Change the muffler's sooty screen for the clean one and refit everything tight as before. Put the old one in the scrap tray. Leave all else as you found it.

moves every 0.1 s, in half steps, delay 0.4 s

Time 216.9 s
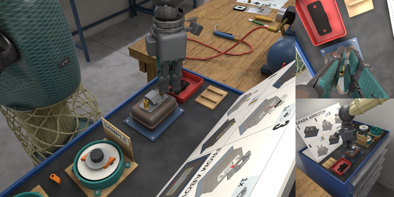C542 R505589363501600501519501402009e399478383

R484500513500388500500e472530406
R484500509500404500486e477530421
R497500501502482501500e497508483
R509500497502566501500
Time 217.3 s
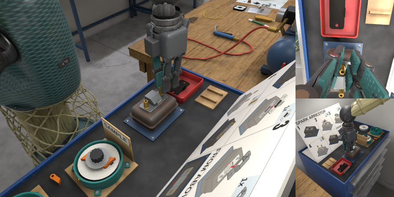C542 R504589366500600500566500425014e395480372

R517500492502608501500e528470587
R515500489500616500500e530474591
R511500484500616500500e532478595
R507500483499610502500e530482594
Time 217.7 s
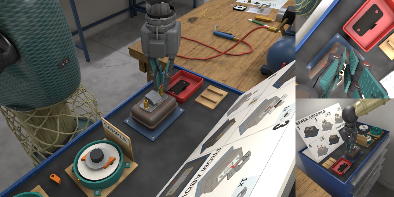C542 R502589367501600500596499472009e391484358

R502500489497570501500
R499500497497518501510
R497500508497460501505
R493500514498414499500e478510434
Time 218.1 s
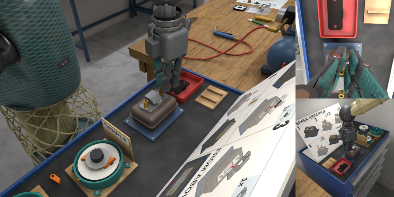C542 R505589365501600501546501411009e397479376

R489500516500394500500e470518409
R485500514500388500500e470526406
R484500513500388500500e471530408
R483500510500404500486e477530421
